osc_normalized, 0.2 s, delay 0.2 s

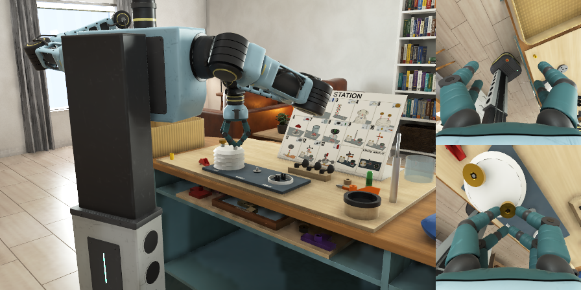R 380 -106 984, 2 0 -100, 49 -87 1, 20, tips 18 -19 131, 19 17 131, -19 7 127, -19 -6 127. L 369 356 1187, 0 0 -100, 73 -68 0, 94, tips 19 55 131, 19 -55 131, -19 -55 131, -19 55 131. Base. Camera -804 -668 1292, 86 46 -23, 47 -88 -2

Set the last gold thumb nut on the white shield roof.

[0.023, 0.052, -0.001, 0.001, 0.002, -0.702, 0.91, 0.000, 0.000, 0.000, 0.000, 0.000, 0.000, 0.000, 0.000, 0.000, 0.000, 0.000, 0.000, 0.000, 0.000, 0.000, 0.000, 0.000, 0.000, -0.69, 0.000, 0.000, 0.000, 0.000, 0.000, 0.000, 0.000, 0.000, 0.000, 0.000, 0.000, 0.000, 0.000, 0.000, 0.000]
